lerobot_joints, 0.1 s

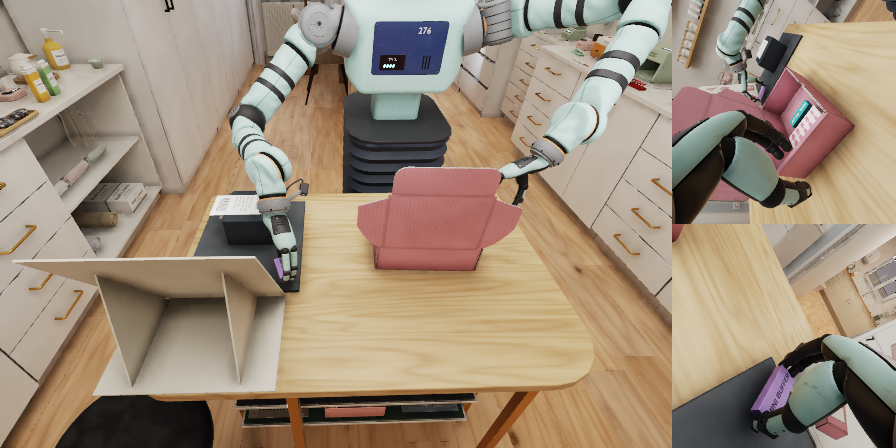R joints 32 44 -22 87 59 -69 22, 573 -310 34, 7 -12 -99, 94 34 3, 54, tips 13 6 105, 18 73 105, 3 73 105. L joints 106 63 -127 105 -11 18 69, 482 161 118, 24 -6 -97, -4 100 -7, 38, tips 13 -14 104, 18 -64 105, 3 -65 105. Torso joints 278. Base. Camera 1079 -215 565, -77 2 -64, 3 100 0
{"right_j1.pos": 31.8, "right_j2.pos": 44.0, "right_j3.pos": -21.8, "right_j4.pos": 87.4, "right_j5.pos": 59.2, "right_j6.pos": -69.3, "right_j7.pos": 22.0, "right_grip.pos": 67, "right_thumb_x.pos": 12.9, "right_thumb_y.pos": 6.2, "right_thumb_z.pos": 104.9, "right_index_x.pos": 18.0, "right_index_y.pos": 72.5, "right_index_z.pos": 105.4, "right_middle_x.pos": 3.4, "right_middle_y.pos": 72.9, "right_middle_z.pos": 105.0, "left_j1.pos": 106.0, "left_j2.pos": 63.4, "left_j3.pos": -127.1, "left_j4.pos": 104.8, "left_j5.pos": -10.9, "left_j6.pos": 17.8, "left_j7.pos": 68.7, "left_grip.pos": 47, "left_thumb_x.pos": 12.7, "left_thumb_y.pos": -14.2, "left_thumb_z.pos": 104.3, "left_index_x.pos": 17.6, "left_index_y.pos": -64.2, "left_index_z.pos": 104.9, "left_middle_x.pos": 3.4, "left_middle_y.pos": -64.8, "left_middle_z.pos": 105.3, "t1.pos": 278.0, "forward.pos": 0.0, "left.pos": 0.0, "turn_left.pos": 0.0}

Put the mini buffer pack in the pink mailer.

{"right_j1.pos": 32.7, "right_j2.pos": 45.3, "right_j3.pos": -20.2, "right_j4.pos": 90.5, "right_j5.pos": 61.9, "right_j6.pos": -74.0, "right_j7.pos": 24.3, "right_grip.pos": 49, "right_thumb_x.pos": 13.7, "right_thumb_y.pos": 27.8, "right_thumb_z.pos": 101.9, "right_index_x.pos": 16.8, "right_index_y.pos": 57.7, "right_index_z.pos": 104.5, "right_middle_x.pos": 3.2, "right_middle_y.pos": 64.1, "right_middle_z.pos": 104.0, "left_j1.pos": 106.0, "left_j2.pos": 63.4, "left_j3.pos": -127.1, "left_j4.pos": 104.8, "left_j5.pos": -10.9, "left_j6.pos": 17.8, "left_j7.pos": 68.7, "left_grip.pos": 47, "left_thumb_x.pos": 12.7, "left_thumb_y.pos": -13.6, "left_thumb_z.pos": 104.3, "left_index_x.pos": 17.6, "left_index_y.pos": -63.6, "left_index_z.pos": 104.8, "left_middle_x.pos": 3.4, "left_middle_y.pos": -64.9, "left_middle_z.pos": 105.3, "t1.pos": 277.8, "forward.pos": 0.0, "left.pos": 0.1, "turn_left.pos": 0.0}
